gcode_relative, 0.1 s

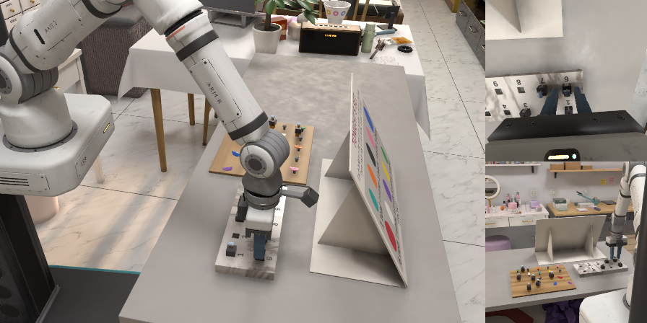R 595 -218 56, 0 0 -100, -7 -100 0, 31. Base. Camera 606 -848 699, -6 82 -57, 100 9 1

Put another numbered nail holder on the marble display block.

G91 G1 X-0.4 Y8.8 Z7.2 A0.0 B0.0 C7.3 S31.0
